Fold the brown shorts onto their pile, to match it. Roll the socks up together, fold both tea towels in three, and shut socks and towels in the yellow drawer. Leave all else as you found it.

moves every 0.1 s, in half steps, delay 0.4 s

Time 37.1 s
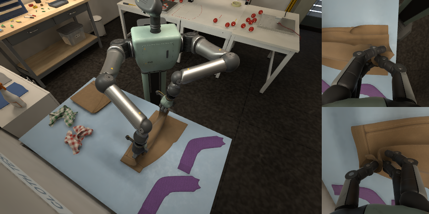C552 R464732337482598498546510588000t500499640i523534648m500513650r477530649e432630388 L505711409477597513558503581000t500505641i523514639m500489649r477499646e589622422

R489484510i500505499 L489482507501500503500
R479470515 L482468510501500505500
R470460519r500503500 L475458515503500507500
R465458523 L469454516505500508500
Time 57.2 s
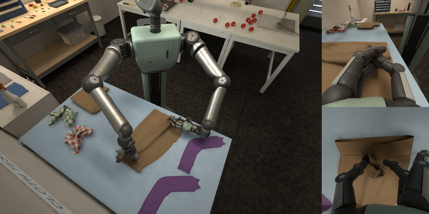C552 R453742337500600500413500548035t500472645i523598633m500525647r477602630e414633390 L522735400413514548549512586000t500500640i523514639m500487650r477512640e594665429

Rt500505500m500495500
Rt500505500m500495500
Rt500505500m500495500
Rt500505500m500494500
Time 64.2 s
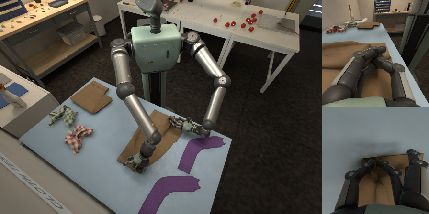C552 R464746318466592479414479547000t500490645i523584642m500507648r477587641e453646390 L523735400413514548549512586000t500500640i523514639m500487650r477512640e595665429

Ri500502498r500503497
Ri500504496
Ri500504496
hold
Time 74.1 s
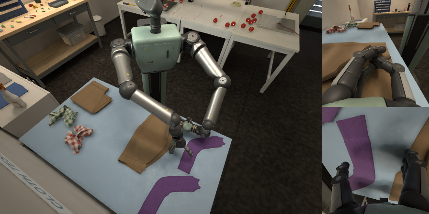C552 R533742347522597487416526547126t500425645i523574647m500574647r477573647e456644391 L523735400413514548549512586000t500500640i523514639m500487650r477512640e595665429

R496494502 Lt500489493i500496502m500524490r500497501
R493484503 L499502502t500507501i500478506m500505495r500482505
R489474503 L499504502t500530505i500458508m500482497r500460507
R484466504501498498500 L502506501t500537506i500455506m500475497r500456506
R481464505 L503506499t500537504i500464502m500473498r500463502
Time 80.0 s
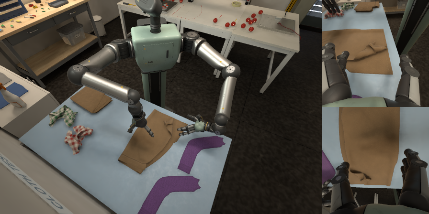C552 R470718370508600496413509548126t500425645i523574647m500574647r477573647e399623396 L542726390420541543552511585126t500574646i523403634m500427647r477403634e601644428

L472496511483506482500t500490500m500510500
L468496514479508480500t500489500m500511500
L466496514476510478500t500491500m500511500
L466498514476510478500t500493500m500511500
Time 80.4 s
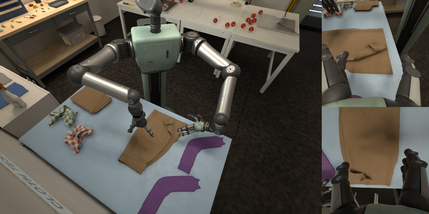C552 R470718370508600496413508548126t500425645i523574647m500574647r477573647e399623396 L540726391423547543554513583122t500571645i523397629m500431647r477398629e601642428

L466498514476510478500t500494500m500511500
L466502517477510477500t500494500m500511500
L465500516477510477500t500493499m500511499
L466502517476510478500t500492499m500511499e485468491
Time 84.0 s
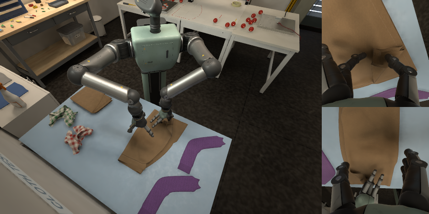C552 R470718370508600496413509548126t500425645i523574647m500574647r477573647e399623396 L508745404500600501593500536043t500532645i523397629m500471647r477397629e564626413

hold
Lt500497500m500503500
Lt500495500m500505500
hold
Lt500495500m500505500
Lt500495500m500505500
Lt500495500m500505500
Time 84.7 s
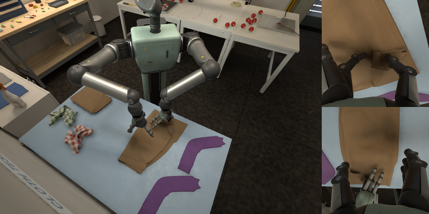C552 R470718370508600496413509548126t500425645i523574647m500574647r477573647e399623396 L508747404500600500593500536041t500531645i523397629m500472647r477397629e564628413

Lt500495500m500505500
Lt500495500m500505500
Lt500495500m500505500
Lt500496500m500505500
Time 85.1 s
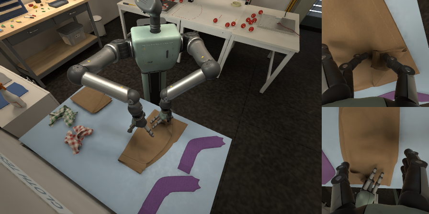C552 R470718370508600496413509548126t500425645i523574647m500574647r477573647e399623396 L508747404500600500593500536028t500525645i523397629m500479647r477397629e564628413

Lt500496500m500505500
Lt500496500m500505500
Lt500496500m500505500
Lt500496500m500505500
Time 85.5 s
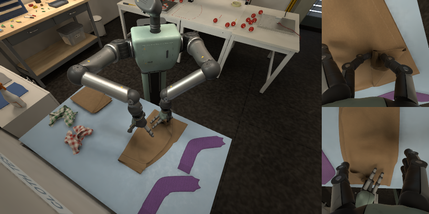C552 R470718370508600496413509548126t500425645i523574647m500574647r477573647e399623396 L508747404500600500593500536019t500520645i523397629m500484647r477397629e564628413

Lt500496500m500505500
Lt500495500m500505500
Lm500506500
Lt500495500m500506499
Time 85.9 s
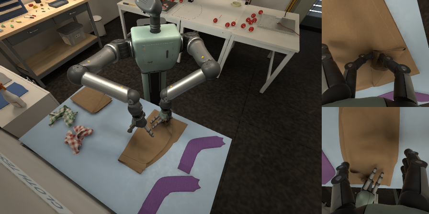C552 R470718370508600496413509548126t500425645i523574647m500574647r477573647e399623396 L508747404500600500593500536009t500516645i523397629m500489647r477397629e564628413

Lt500495500m500507499
Lt500494500
Lt500498499m500504498
Lt500493497i500502501m500512495r500502502
Lt500489495i500505504m500518491r500505504
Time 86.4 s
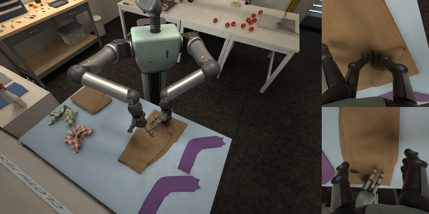C552 R470718370508600496413509548126t500425645i523574647m500574647r477573647e399623396 L508747404500600500593500536001t500511646i523397629m500493649r477397629e564628413

Lt500486494i500506505m500522489r500506505
Li500506505r500506505
Li500506505r500506505
Li500507505r500506505
Li500507504r500507505
Li500507504
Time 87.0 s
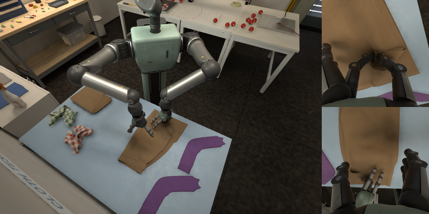C552 R470718370508600496413509548126t500425645i523574647m500574647r477573647e399623396 L508747404500600500593500536000t500511646i523404634m500493648r477403634e564628413

Li500507504
Li500507504r500503502
Li500507504r500504502
Li500507503
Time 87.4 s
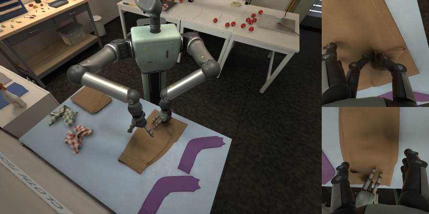C552 R470718370508600496413509548126t500425645i523574647m500574647r477573647e399623396 L508747404500600500593500536000t500511646i523412639m500493648r477410639e564628413

hold
Lr500504502
Li500501501r500504502
Lr500504502
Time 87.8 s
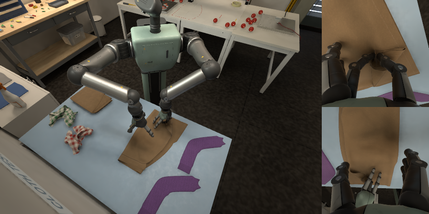C552 R470718370508600496413509548126t500425645i523574647m500574647r477573647e399623396 L508747404500600500593500536000t500511646i523419644m500493648r477414642e564628413

Lr500503501
Lr500503501
Lr500503501
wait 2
L509492501500498507500
L516482500502498515500
L523474500502500524500
L529470499503500530500
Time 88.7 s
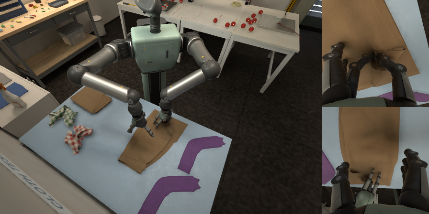C552 R470718370508600496413509548126t500425645i523574647m500574647r477573647e399623396 L508747404500600500593500536000t500511646i523422645m500493648r477422645e564628413

L532472498504500533500e601496542
L532476498504500533500
L533480499504500533500
L532488501504500533500
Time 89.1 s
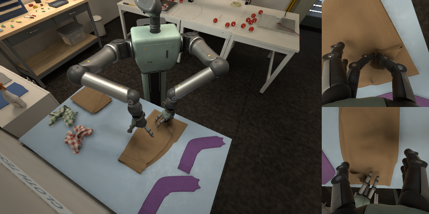C552 R470718370508600496413509548126t500425645i523574647m500574647r477573647e399623396 L513741404481598502591517537000t500511646i523422645m500493648r477422645e581626418

L535494500504500533500
L538498499504500533500e573538558
L539498500505500534500e566550561
L541500501505500534500
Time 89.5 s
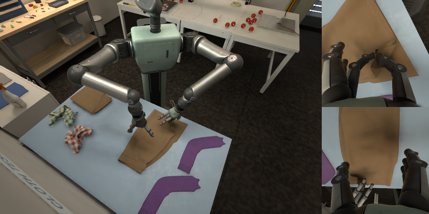C552 R470718370508600496413509548126t500425645i523574647m500574647r477573647e399623396 L519738404458591505585537537000t500511646i523422645m500493648r477422645e601628429

L544500501504500533500
L541500501504500533500
L538502502504500533500
L537502501504500533500
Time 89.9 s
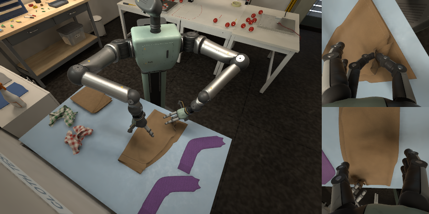C552 R470718370508600496413509548126t500425645i523574647m500574647r477573647e399623396 L526737403439579508575554539000t500511646i523422645m500493648r477422645e616637442

L537506501504500533500
L537510501505500531500
L534516502505500531500
L531518502503500530500
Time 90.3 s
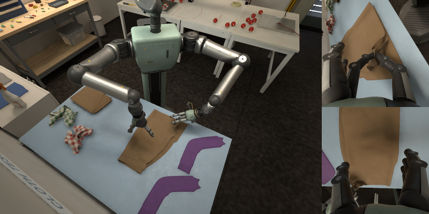C552 R470718370508600496413509548126t500425645i523574647m500574647r477573647e399623396 L536737403420559510558571541000t500511646i523422645m500493648r477422645e622644451

L524516503502500524500
L515510502501498517500
L508506502501498510500
L502500501501500503500
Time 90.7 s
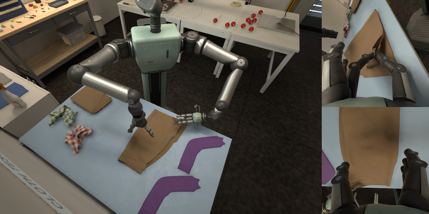C552 R470718370508600496413509548126t500425645i523574647m500574647r477573647e399623396 L543741404409540511541581543000t500511646i523422645m500493648r477422645e622653454

hold
L499498502
hold
hold
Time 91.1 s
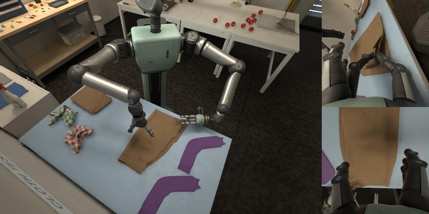C552 R470718370508600496413508548126t500425645i523574647m500574647r477573647e399623396 L544742403407534511535583543000t500510646i523422645m500493649r477422645e622657454

Lt500488495i500499499m500520490r500499500
L502498501t500496497i500490495m500509494r500491495
L504498500t500507499i500480488m500494498r500486492
L505498499t500512499m500486498r500482489
L504498500t500513500i500485489m500484499r500484489
L504496500t500509500i500491493m500489500r500488491
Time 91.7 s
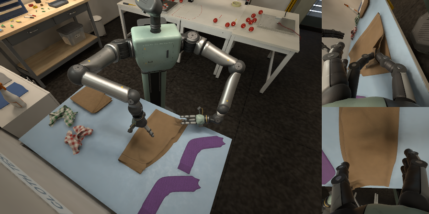C552 R470718370508600496413508548126t500425645i523574647m500574647r477573647e399623396 L544742404407534511536583543000t500511646i523422645m500493649r477421645e622657454

L504498500t500504500i500494495
L502498501m500499500
hold
hold
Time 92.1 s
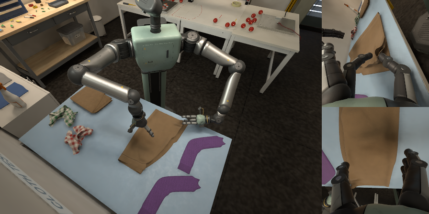C552 R470718370508600496413508548126t500425645i523574647m500574647r477573647e399623396 L546742403407534511536583543022t500521645i523402633m500481646r477402633e622656454

hold
Li500498498
hold
hold
L497498501
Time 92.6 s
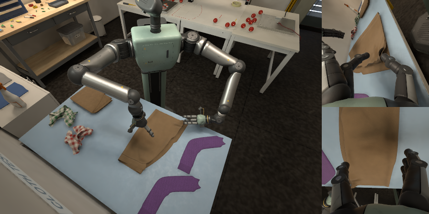C552 R470718370508600496413508548126t500425645i523574647m500574647r477573647e399623396 L546742403407534511536583543027t500523645i523399631m500478646r477397629e622656454

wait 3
R488496509 L513494501
R475492515 L529488499
R464488521 L539484498
R457486525 L539480498
R454488526500506500500e465488523 L526478499503496490500
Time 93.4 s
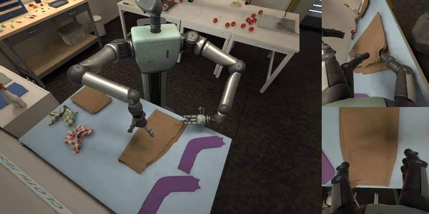C552 R470718370508600496413508548126t500425645i523574647m500574647r477573647e398623397 L546741403407534511536583543027t500523645i523399631m500478646r477397629e622656454

R456492523501512503500e470478522 L511478497510494480500
R459494522502514504500e474486520 L503478499513492475500e505454499
R459494522503516502500e473496518 L500478500512492472500e508456502
R457494521502516501500 L499476497513492471500e504466505
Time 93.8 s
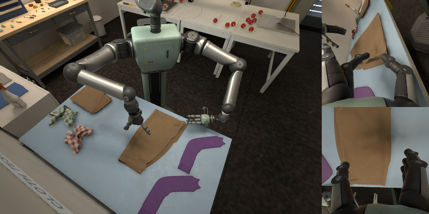C552 R462716375508600496413509549126t500425645i523574647m500574647r477573647e389622401 L555738402407535511536582544027t500523645i523399631m500478646r477397629e624652456

R460496520502516501500 L499476497515492472500e499472502
R461496518502516504500 L498476499513492471500
R462496517502516504500 L498478496513492471500
R462496517502518501500e477494523 L496478495513492471500
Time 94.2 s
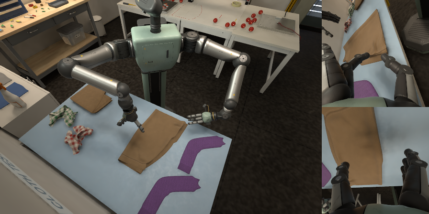C552 R453714379506600496419507558126t500425645i523574647m500574647r477573647e382620406 L556734401415551509548570553027t500523645i523399631m500478646r477397629e626643458

R463496515502518501500e479488523 L494478494512492472500
R463494515502516504500e482496517 L493476491512492472500
R463496515502516504500e480500518 L492476490513492471500
R465498512502516501500 L491478488513492471500
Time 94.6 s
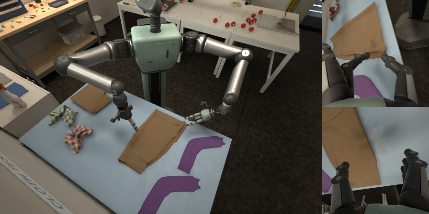C552 R443714383504600497428504569126t500425645i523574647m500574647r477573647e376620411 L556729400429569510558550565027t500523645i523399631m500478646r477397629e626636457

R466498510502516501500 L489478487515492472500
R468498511502516504500 L488478486515492472500
R470496510502516504500 L486480485512492472500
R477498507502514501500 L488484486509492477500
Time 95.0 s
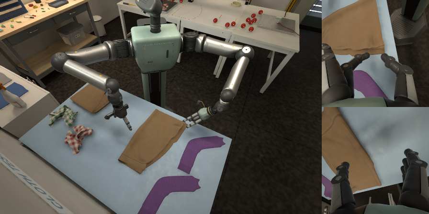C552 R436713385502600498436502577126t500425645i523574647m500574647r477573647e371620416 L555725398442581513562533571027t500523645i523399631m500478646r477397629e622630451

R485498505500508500500 L492488490507496485500
R492498505499504502500 L498494496504498493500
hold
hold
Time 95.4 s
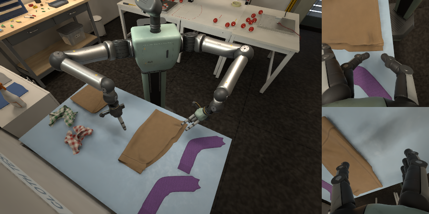C552 R430713387500600500446500584126t500425645i523574647m500574647r477573647e367621420 L552722395459589518562513578027t500523645i523399631m500478646r477397629e614624442

L501498503
hold
B501502497
B503506489
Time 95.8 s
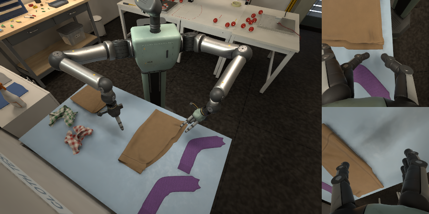C552 R428713387500600500448500585126t500425645i523574647m500574647r477573647e367621421 L552721394463591520561508579027t500523645i523399631m500478646r477397629e612623440

R502498501 B506512477
B509518464
B511524453
B514529444
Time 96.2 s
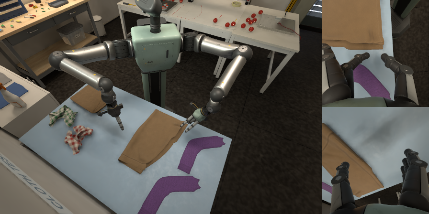C552 R427713388500600500449500586126t500425645i523574647m500574647r477573647e367621422 L551720392463591520562508578027t500523645i523399631m500478646r477397629e612623438

B517533435
B519535429
B519537426
B520538423
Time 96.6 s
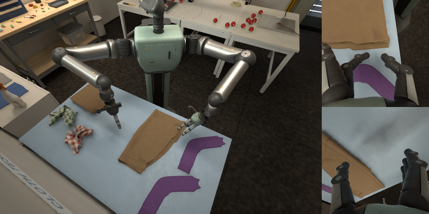C552 R424713393500600500459500591126t500425645i523574647m500574647r477573647e368621436 L547721384465591525570508571027t500523645i523399631m500478646r477397629e613623419

B520538423
B520537426
B518534432
B516531437
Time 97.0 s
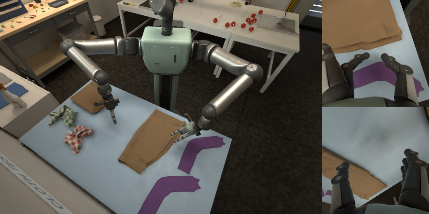C552 R418713403499600500480500598126t500425645i523574647m500574647r477573647e373621459 L537721368471591532584508554027t500523645i523399631m500478646r477397629e608623387

B514527446
B511522456
B508517467
B505510479
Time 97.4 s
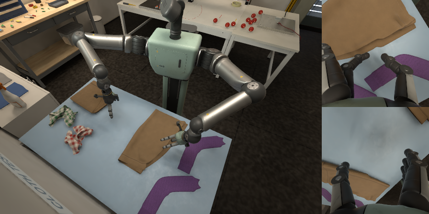C552 R415713415499600500501500600126t500425645i523574647m500574647r477573647e382621478 L523721354479590537594508534027t500523645i523399631m500478646r477397629e597623359

B502504491
hold
hold
hold
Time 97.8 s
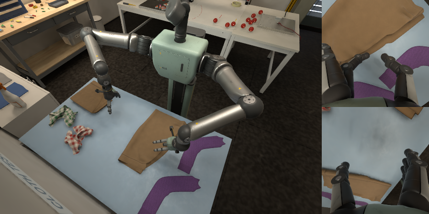C552 R414713422499600500513500599126t500425645i523574647m500574647r477573647e388621487 L514721348484590539597508523027t500523645i523399631m500478646r477397629e589623346

hold
hold
Ri500501499r500502499
Ri500509496r500510496
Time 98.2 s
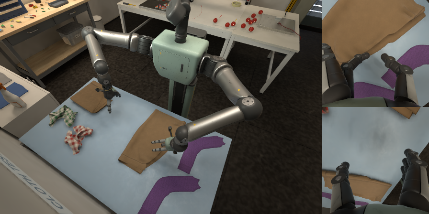C552 R414713423499600500514500599126t500425645i523574647m500574647r477573647e388621488 L513720349484591539597508522027t500523645i523399631m500478646r477397629e589623346

Ri500517491r500514493
Ri500517491r500519489
Ri500517489
Ri500515489r500513491
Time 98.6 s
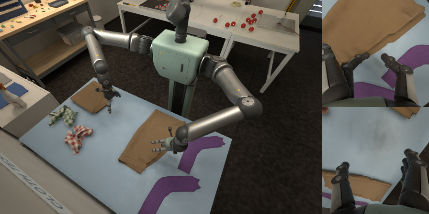C552 R414713422499600500514500599126t500425645i523574646m500574647r477574646e388621487 L513721348484591539597508522027t500523645i523399631m500478646r477397629e589623346

Rr500509493
Rr500507495
Rr500505496
R501498498500498500500t500504500m500496500 L498496499496508500500t500504500m500496500
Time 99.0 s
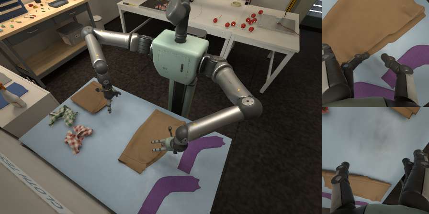C552 R414713422499600500514500599126t500425645i523597634m500574647r477595635e388621487 L513721348484591539597508522027t500523645i523399631m500478646r477397629e589623346

R499498490500494500500t500507500m500493500 L493494496490520501500t500508500m500493500
R497498482500490500500t500510500m500491500 L489494496485530502500t500510500m500490500
R498498480500488500500t500511500m500490500 L487494494483534501500
R498498480500488500500t500510500m500490500 L487494494483534501500
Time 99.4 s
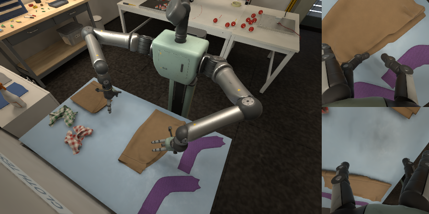C552 R414713422499600500514500599126t500425645i523603629m500573647r477602630e388621487 L513720348485591539598508520028t500523645i523399631m500478646r477397629e588622346

R500496481500490500500t500508500m500490500 L490492494483534501500
R500496481500490500500t500506500m500490500 L491494495483532501500
R501498479500490500500t500506499m500490499 L489492496485532502500
R501498479500490500500t500506499m500490499 L487494494485534502500e463476508
